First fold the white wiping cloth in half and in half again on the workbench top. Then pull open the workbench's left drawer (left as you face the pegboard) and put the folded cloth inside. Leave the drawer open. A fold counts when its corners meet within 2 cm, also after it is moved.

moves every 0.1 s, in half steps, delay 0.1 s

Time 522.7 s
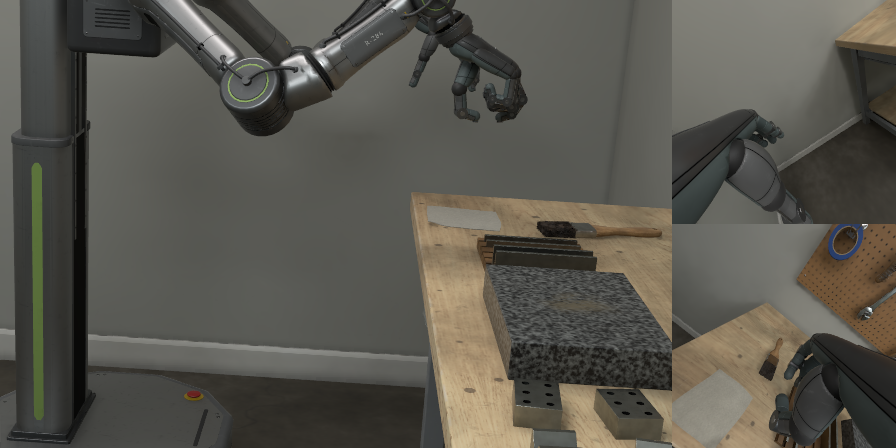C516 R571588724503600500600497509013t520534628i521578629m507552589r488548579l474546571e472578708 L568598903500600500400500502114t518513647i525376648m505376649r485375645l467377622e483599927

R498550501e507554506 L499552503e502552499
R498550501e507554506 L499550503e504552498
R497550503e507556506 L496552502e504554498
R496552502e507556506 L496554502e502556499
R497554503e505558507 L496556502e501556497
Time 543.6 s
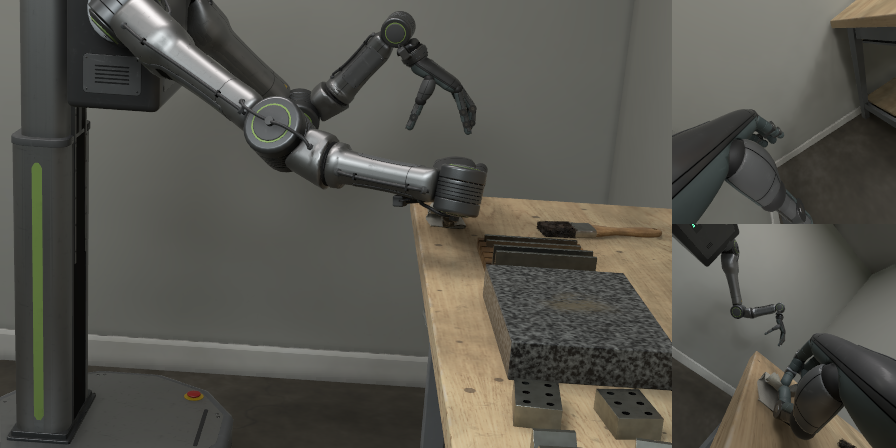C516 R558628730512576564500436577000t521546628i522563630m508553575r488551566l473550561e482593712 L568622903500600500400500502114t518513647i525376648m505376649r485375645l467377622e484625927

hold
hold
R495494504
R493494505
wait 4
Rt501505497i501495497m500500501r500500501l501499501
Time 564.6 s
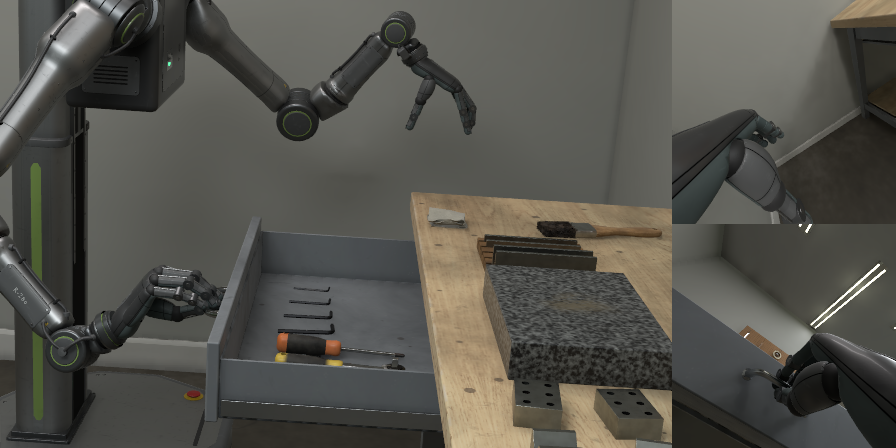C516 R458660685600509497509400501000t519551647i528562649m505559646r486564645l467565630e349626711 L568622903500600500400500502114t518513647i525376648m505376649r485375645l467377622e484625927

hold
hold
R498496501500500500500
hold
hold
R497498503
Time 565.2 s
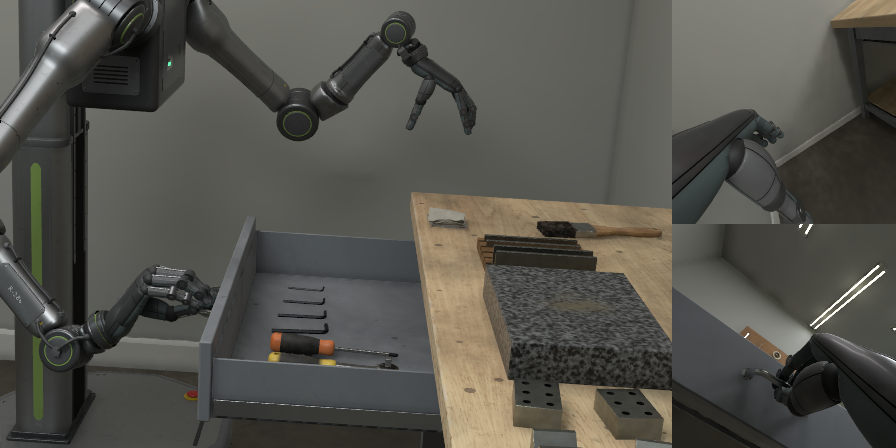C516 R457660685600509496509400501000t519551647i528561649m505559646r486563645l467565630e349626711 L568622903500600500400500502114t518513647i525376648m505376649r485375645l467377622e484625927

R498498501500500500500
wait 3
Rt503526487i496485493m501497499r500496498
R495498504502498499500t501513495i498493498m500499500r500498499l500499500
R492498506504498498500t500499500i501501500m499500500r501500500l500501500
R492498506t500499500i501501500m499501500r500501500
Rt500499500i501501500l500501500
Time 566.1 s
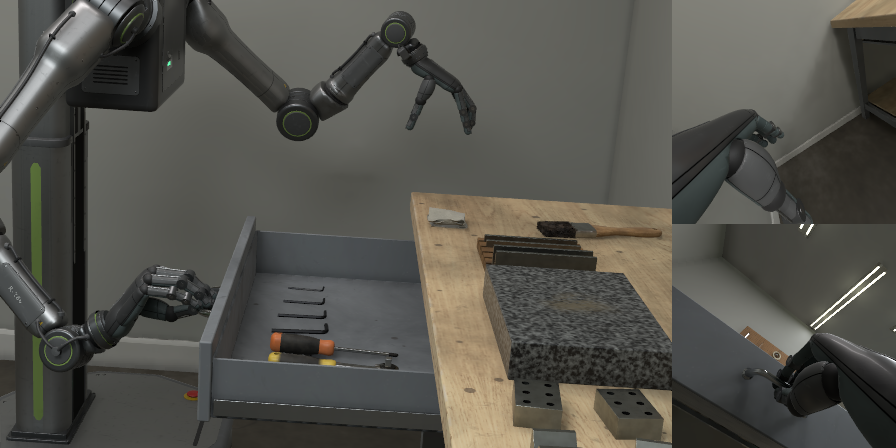C516 R457660685600509496509400501000t519549647i528563649m504560646r486564645l467566630e349626711 L568622903500600500400500502114t518513647i525376648m505376649r485375645l467377622e484625927

Rm500501500r500501500l500501500
Rt500499499i500501499m500502499r500501499l500502500
Rt500495500i500505499m500506500r501506500l501504500
Rt500489501i499511500m501513501r500510499l500511499
Rt500486501i498514500m501516501r500513499l500511499
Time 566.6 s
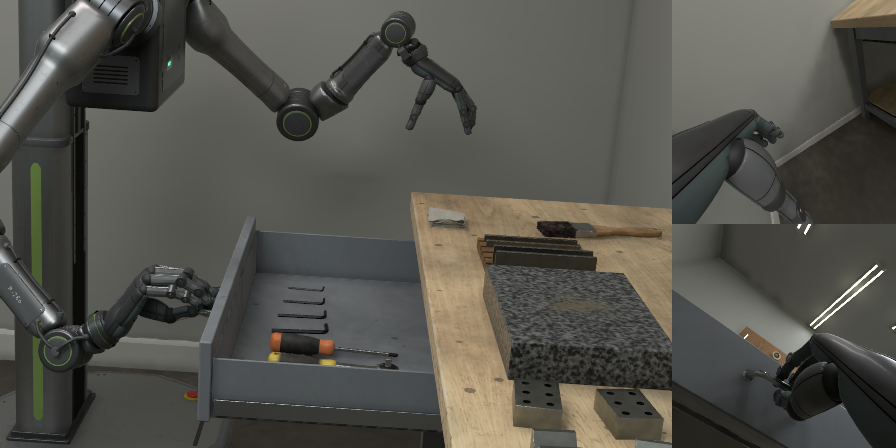C516 R457660685600509497509400500007t518543647i529569649m504567647r486571645l467572630e349626712 L568622903500600500400500502114t518513647i525376648m505376649r485375645l467377622e484625927

Rt500489501m501514502l501509500
Ri497505500m500507501r500505500l500506500
Rm500502501
Rt500499500
hold
hold
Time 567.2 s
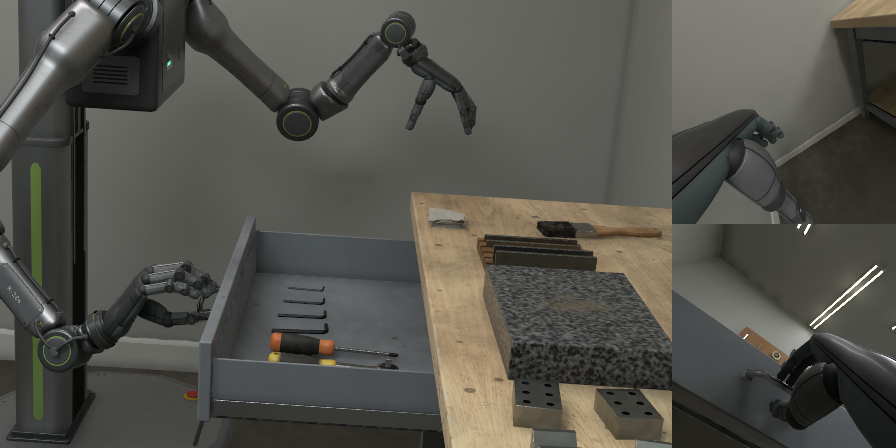C516 R457660685600509497509400500030t518532648i525579649m505580649r486580644l467582630e349626712 L568622903500600500400500502114t518513647i525376648m505376649r485375645l467377622e484625927

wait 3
R486496502
R468496502
R447498503
R432498504
R439498504
R460498504
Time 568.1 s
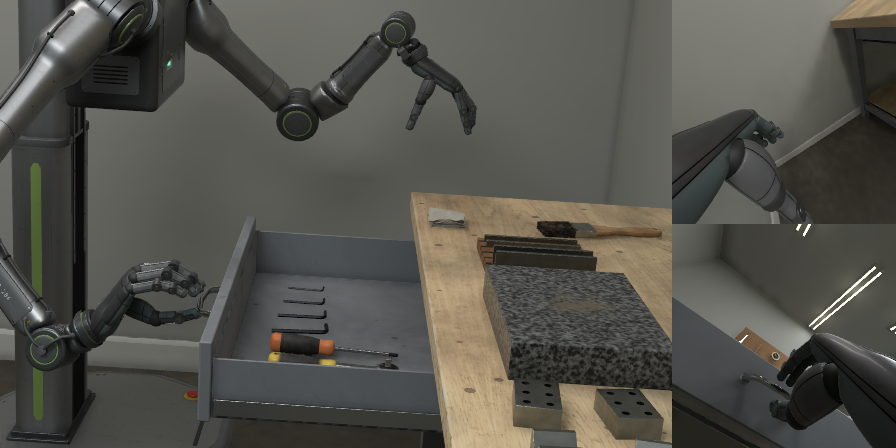C516 R448660686600509497509400500030t518532648i525579649m505580649r486580644l467582630e343623713 L568622903500600500400500502114t518513647i525376648m505376649r485375645l467377622e484625927

R482498503500498500500
R494498502
hold
hold
Rt500499500i500501500
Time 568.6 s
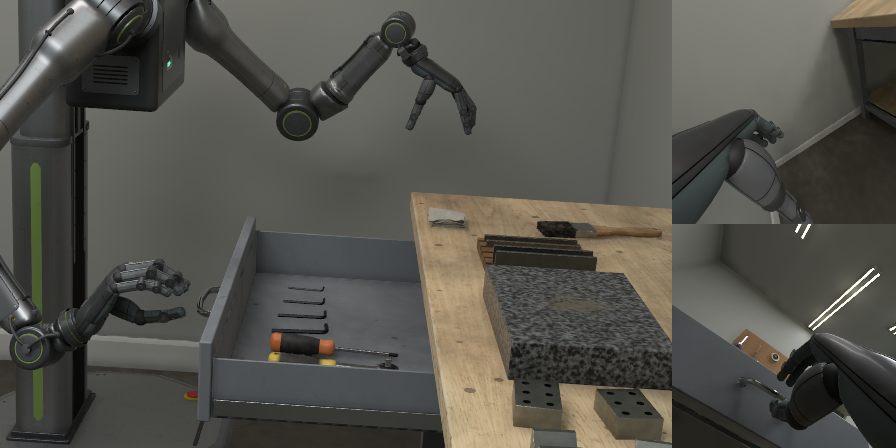C516 R445660686600509498509400500030t518532648i525579649m505580649r486580644l467582630e342622713 L568622903500600500400500502114t518513647i525376648m505376649r485375645l467377622e484625927

Rt499494501i499508502m500494497r500498499
Rt499480503i497523503m501480482r501483490l502493498
Rt500467501i495535500m502471459r502468467l506473485
Rt500463498i494534497m502479452r502472449l508464462
Rt501473496i496522496m501492464r502487452l506474450
Rm501499483r501498469l502492462
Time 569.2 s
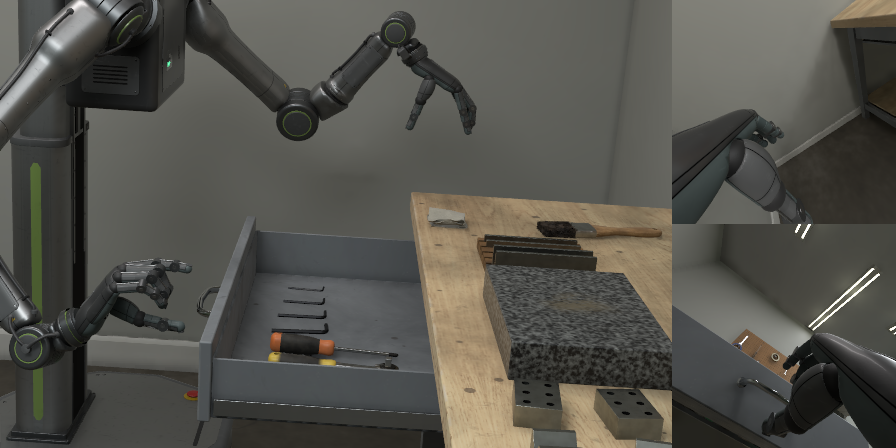C516 R445660686600509498509400500072t518495649i519619649m507550602r488547601l475549603e342622713 L568622903500600500400500502114t518513647i525376648m505376649r485375645l467377622e484625927

Rm500500494r500500490l500500479
Rm500501495r500500497l500501493
R498490501t500507501i500498500r500500497l500500496
R495460504496492495500t500510501i500495501
R493424509491482493500t500513501i500492501
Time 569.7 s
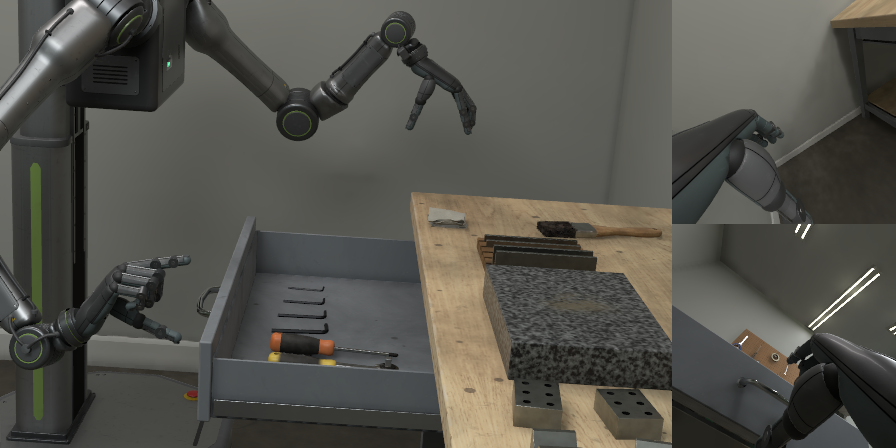C516 R445659686600509498509400500078t518491647i518622648m507552589r488548580l475546572e342621712 L568622903500600500400500502114t518513647i525376648m505376649r485375645l467377622e484625927

R497386519488472492500t500511500i500491501
R511364532486466493500t499511500i499490500
R533360547489462494500t499510500i499490500
R558366560490460498500t500510496i500490500
R584382571492464501500t500511489i500489496
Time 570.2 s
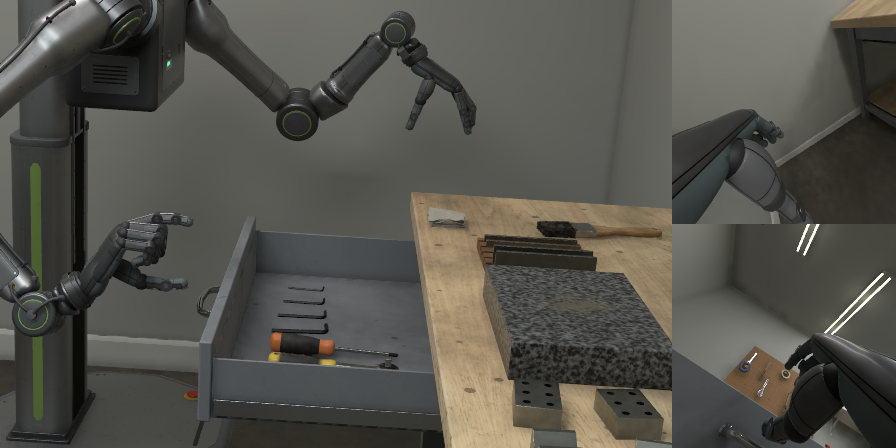C516 R447636692598505517504401510053t518509648i517607649m507552588r488547579l475546571e340602697 L568622903500600500400500502114t518513647i525376648m505376649r485375645l467377622e484625927

R601400577492468508500t501511483i500489489
R618420581492474512500i501490484
R627436581492480516500t501505491i502491485
R637450579489486520500t501507496i502491491
R642462575488492522500t501507497i501490496
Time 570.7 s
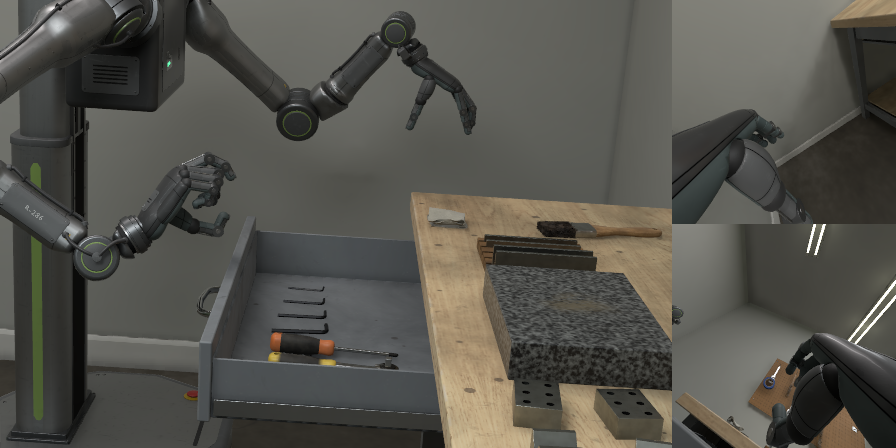C516 R470619708592514536509402516030t519523630i519589631m507552588r488547579l475546571e352592685 L568622903500600500400500502114t518513647i525376648m505376649r485375645l467377622e484625927

R648470568485498526500t500504499i500497499
R649478561482504529500t500504500i500497500
R649482550480508530500t499496502i500498500
R647486540479512533500t501504498i502489497m500500497r500501497l500501498
R642488529481516532500t500501499i500498500m501500500r500500499l501500500
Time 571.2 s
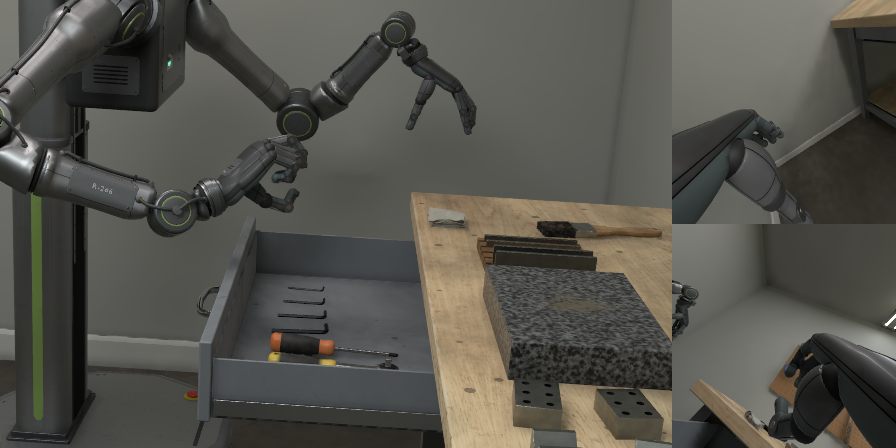C516 R497615720588533535525407526020t519529629i520582630m507552588r488547579l475546571e367595680 L568622903500600500400500502114t518513647i525376648m505376649r485375645l467377622e484625927

R638490520482520534500t501502499i500499500m500500501
R633490507482524534500t501507498i501496499m500500499r500500499l500500499
R629488498483526533500t501502500i500502500m500500501r500500501l500500501
R623486488486530534500l500500501
R618486481489532535500l500500501
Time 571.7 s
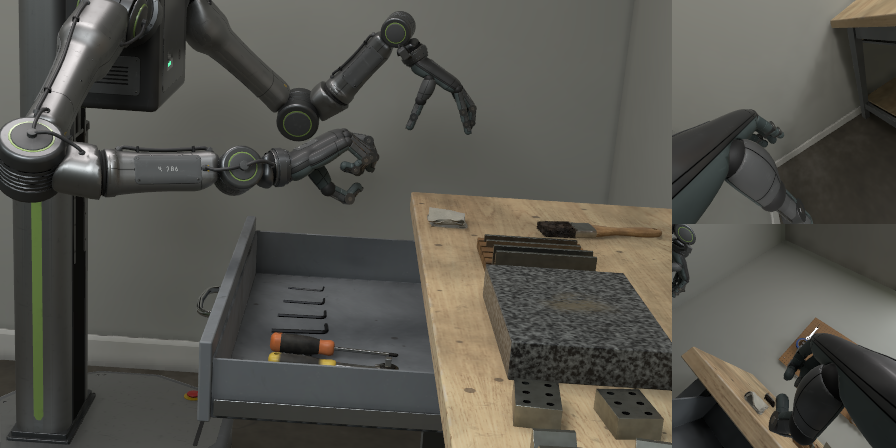C516 R528615723580558517552421532013t521534627i521577628m508551588r488548578l475546570e394606680 L568622903500600500400500502114t518513647i525376648m505376649r485375645l467377622e484625927

R614484476491534536500
R607484475495536539500
R597486477498534542500
R589488480500534546500
R580492488503532549500
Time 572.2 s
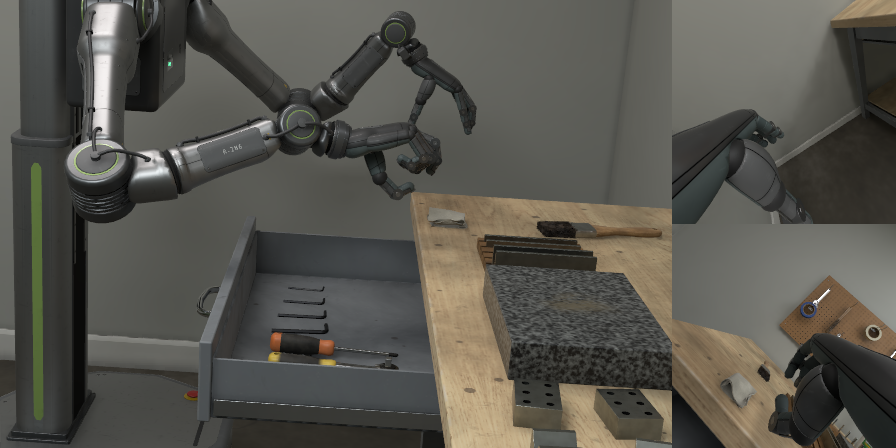C516 R548614718565576498575437523016t521532627i521580629m508551589r488547579l474547571e416611684 L568622903500600500400500502114t518513647i525376648m505376649r485375645l467377622e484625927

R573496498507530553500
R563502511512528560500
R554506521515526563500
R540512533515522563500
R529514538516516558500
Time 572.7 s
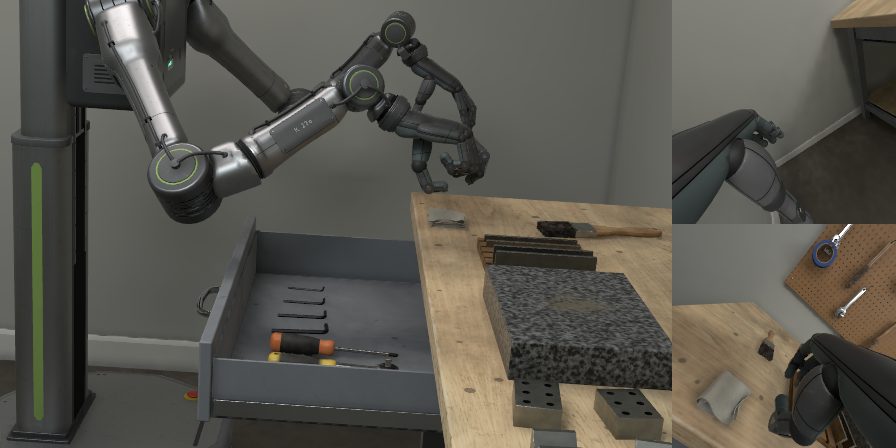C516 R562615717526597494597474500016t521532628i521580629m508551589r488547579l474547571e455612699 L568622903500600500400500502114t518513647i525376648m505376649r485375645l467377622e484625927

R515508531511510541500
R505502517
hold
R496498502500500500500
hold
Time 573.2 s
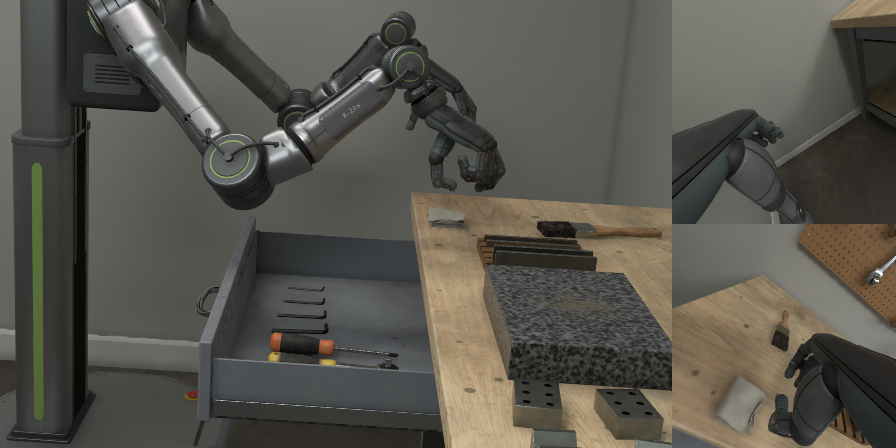C516 R564617722503600499600497494016t521532628i521580629m508551589r488547579l474547571e466609706 L568622903500600500400500502114t518513647i525376648m505376649r485375645l467377622e484625927

hold
R498512512500500504500
R497532525500502511500
R496558536502502514500
R495574541501502517500
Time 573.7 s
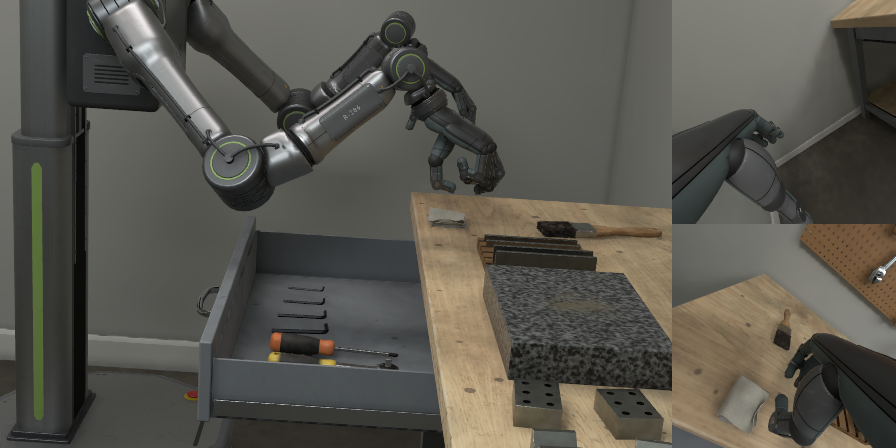C516 R563619723501600500600499494016t521532628i521580629m508551589r488547579l474547571e466611708 L568622903500600500400500502114t518513647i525376648m505376649r485375645l467377622e484625927

R495576535501502513500
R496564526
R496542512
R496520506
hold
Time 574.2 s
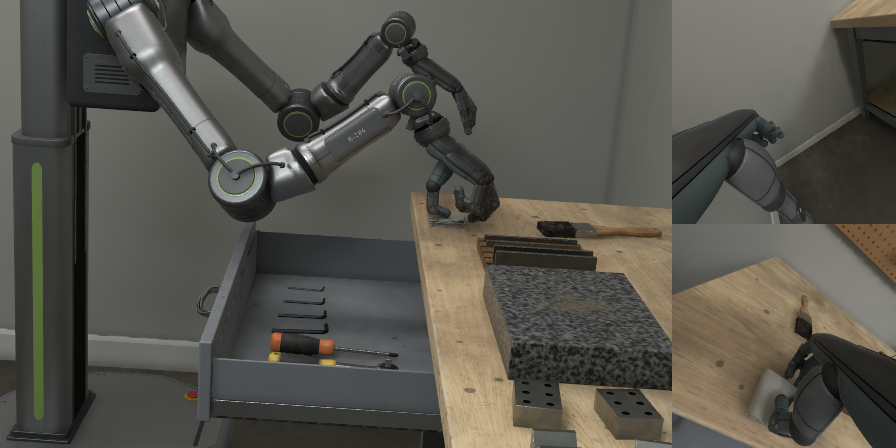C516 R563633729493600500599507492016t521532628i521580629m508551589r488547579l474547571e467618716 L568622903500600500400500502114t518513647i525376648m505376649r485375645l467377622e484625927

hold
hold
Rt500502501i500499501
Rt500504501i500496501
Rt500504500
Rt500503500i500495500
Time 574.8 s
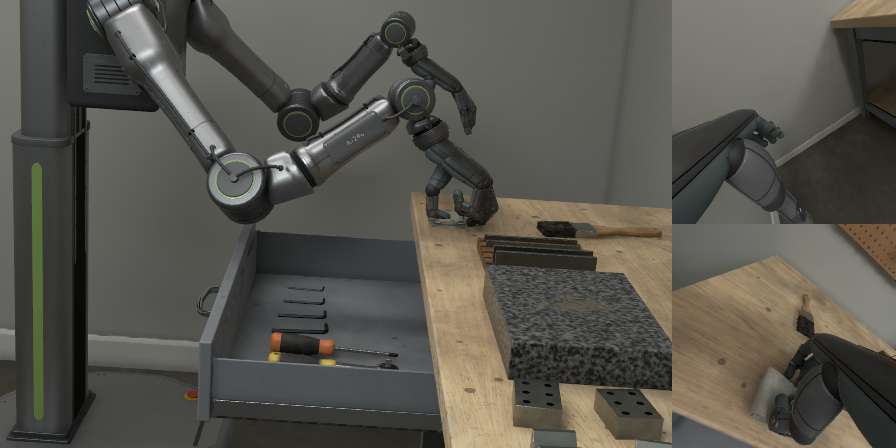C516 R562634729493600500599507492012t521535628i521578630m508551589r488547579l474547571e466619717 L568622903500600500400500502114t518513647i525376648m505376649r485375645l467377622e484625927

R498498501i501495500
R498500501i501495500
R498502501t500502500i501495500
R498504501t500502500i500495500
Rt500503500i500495500
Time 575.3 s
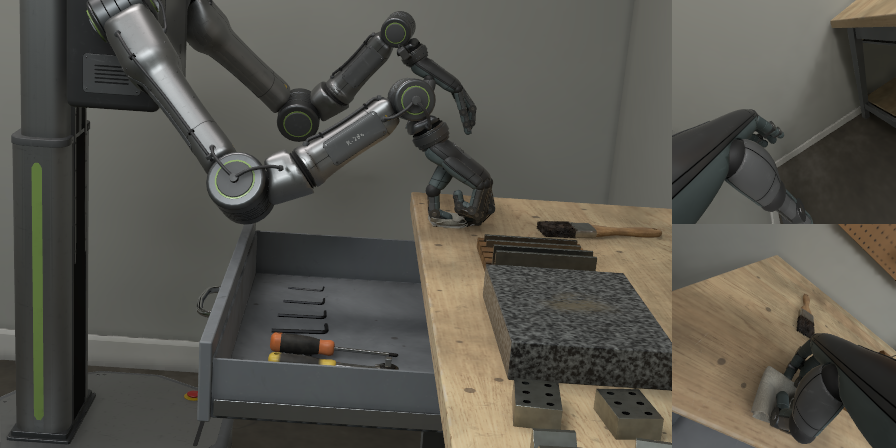C516 R562635729493600500599507492006t521538628i522571630m508551589r488547579l474547571e466619717 L568622903500600500400500502114t518513647i525376648m505376649r485375645l467377622e484625927

R496504502t500503500i500495500
Rt500504500i501495500
Rt500504500i501495500
R498502501t500504500i501495500
Rt500504500i500495499
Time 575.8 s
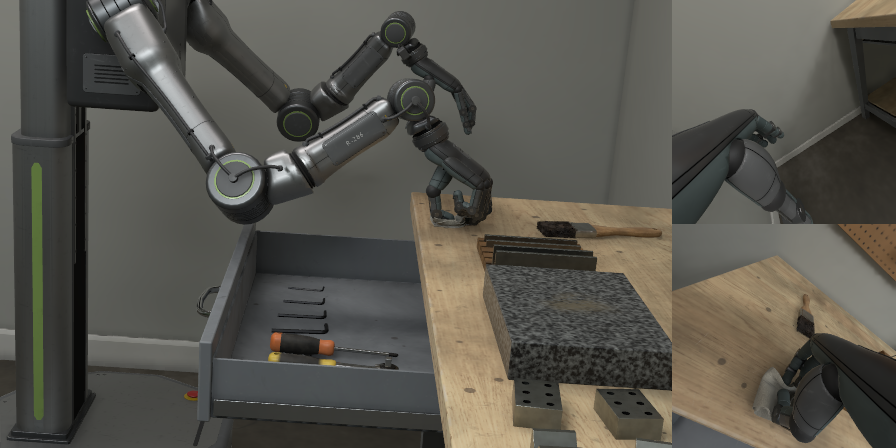C516 R562635729494600500599506492000t521541628i522565630m508551589r488547579l474547571e466619717 L568622903500600500400500502114t518513647i525376648m505376649r485375645l467377622e484625927

Rt500504500i500495499
Rt500504500i500495499
Rt501500500i500499500
Rt501503499i501496498m500500498r500501498l501500499
Rt501505498i501495497m500500496r500500496l501500497
hold
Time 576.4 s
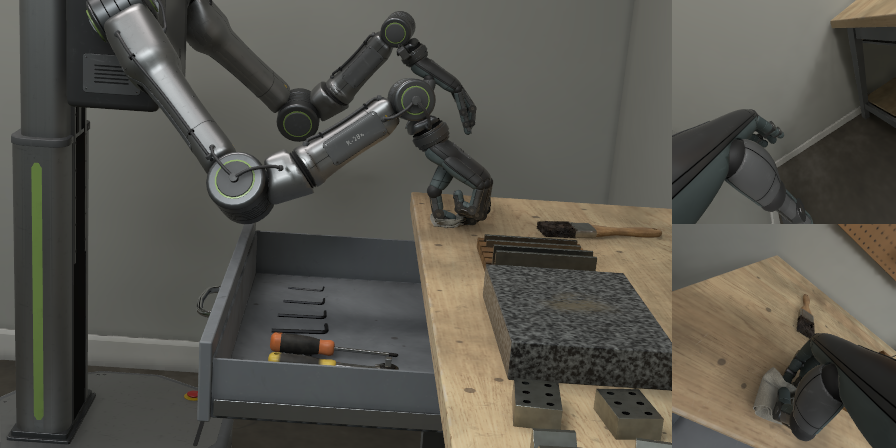C516 R563635729493600500599507492000t521544628i523562630m508551588r488548578l475547570e466619717 L568622903500600500400500502114t518513647i525376648m505376649r485375645l467377622e484625927

Rm500500496r500500496l501500497
Rm500500496r500500496l501500497
Rm500500496
Rm500500496r500500497l500500497
Rm500500496r500501497
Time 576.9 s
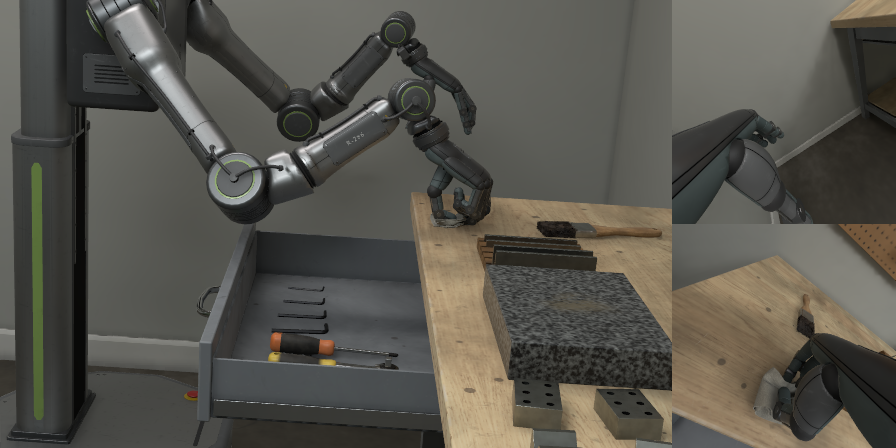C516 R563635729493600500599507492000t521544628i522562630m508552582r489547573l475547566e466619717 L568622903500600500400500502114t518513647i525376648m505376649r485375645l467377622e484625927

R496498502l500501498 L498492501
R496484502m500501498r499501498e504484505 L498480501e501480497
R496464502r499502499l500501499e504464505 L498460501e504462498
R498442501r499502499l500501499e506446504 L498442501e504444498
R496432502m500501499l500501499e508438503 L496432502e506438500
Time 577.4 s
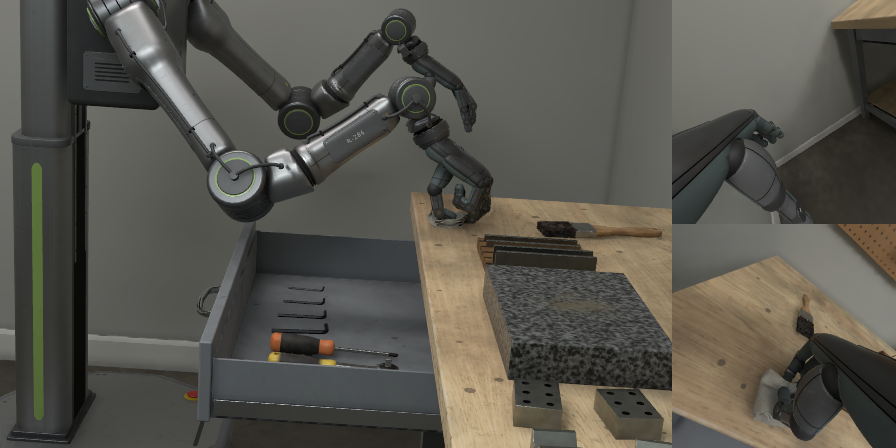C516 R563632729493600500599507492000t521544628i522562630m508553577r488549569l475548563e466615717 L569619903500600500400500502114t518513647i525376648m505376649r485375645l467377622e484620927

R496432502r500501499e508438503 L496434502e504438498
R498438501e507440506 L496438502e504440498
R498446501e505444507 L498448501e498446496
R498462501e501456508 L498464501e496458495
hold
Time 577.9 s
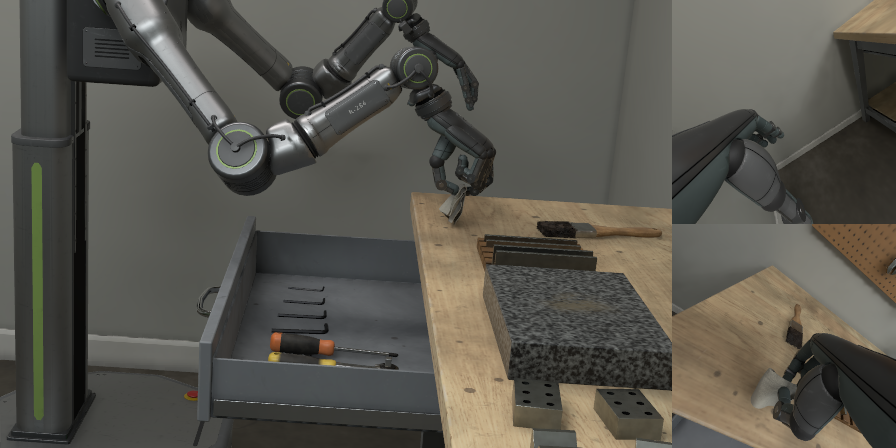C516 R562619729493600500599507492000t521544628i522562630m508553576r488550568l474549562e466603716 L568606903500600500400500502114t518513647i525376648m505376649r485375645l467377622e484608927

hold
hold
hold
hold
hold
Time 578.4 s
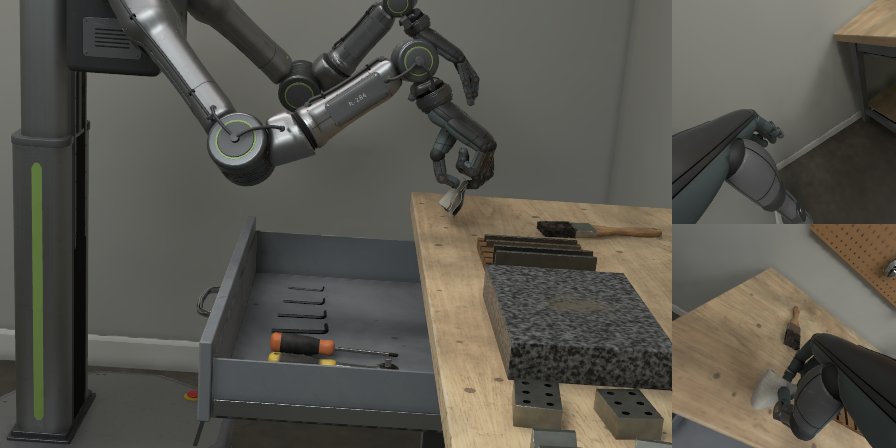C516 R562618729493600500599507492000t521544628i522562630m508553576r488550568l474549562e466602717 L568605903500600500400500502114t518513647i525376648m505376649r485375645l467377622e484608927

hold
hold
R471496503499498503500
R439494504
R400494505500496504500
R374492505500496506500
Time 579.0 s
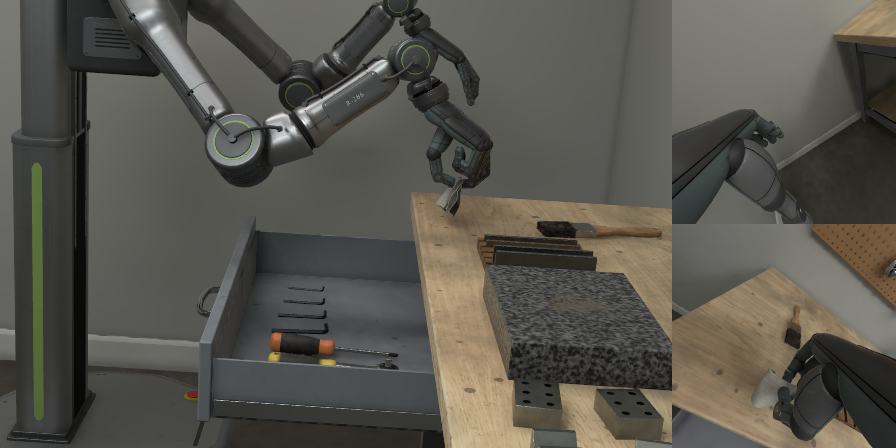C516 R557618729492600500599508493000t521544628i522562630m508553576r488550568l474549562e461604713 L569605903500600500400500502114t518513647i525376648m505376649r485375645l467377622e484608927

R361492504501494508500
R357496506501494508500
R360512507501494508500
R369534507502494510500
R396572506
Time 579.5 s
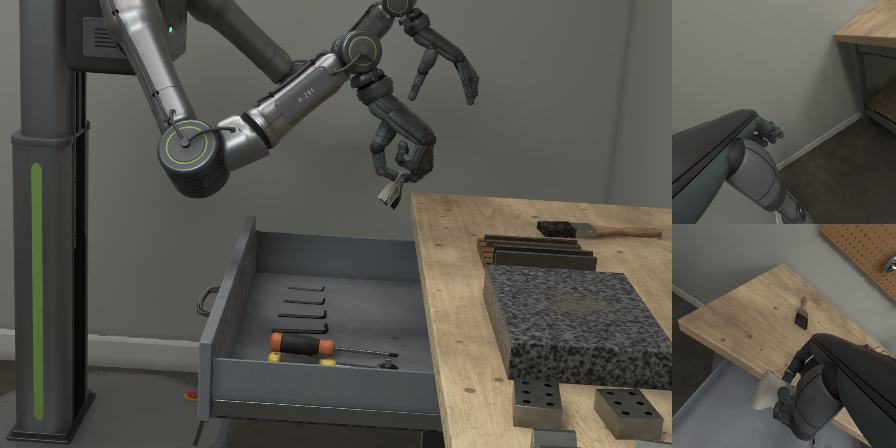C516 R530618730489599499599511497000t521544628i522562630m508553576r488550568l474549562e441605700 L568605903500600500400500502114t518513647i525376648m505376649r485375645l467377622e484607927

R430604503
R462628503
R486638502
R496642502
R503640501
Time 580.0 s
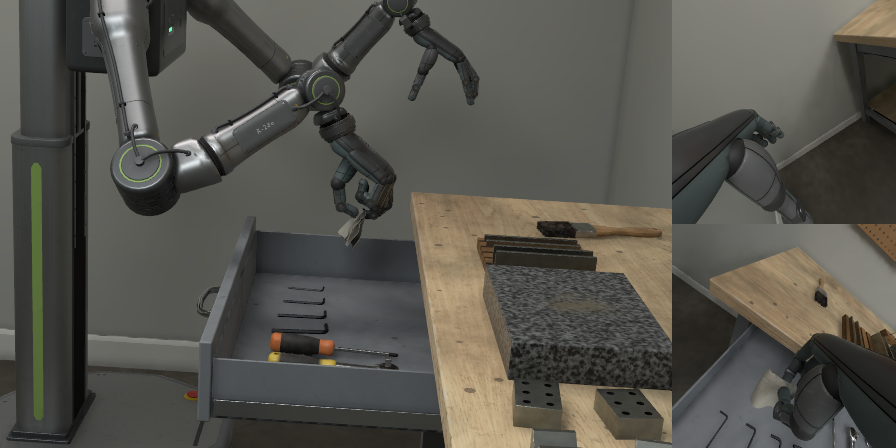C516 R519641730486599500599514498000t521544628i522562630m508553576r488550568l474549562e425618708 L568605903500600500400500502114t518513647i525376648m505376649r485375645l467377622e484607927

R520632500498500496500 L497498503
R537622500500500494500
R546598500499500492500
R541572500
R529540501498500494500
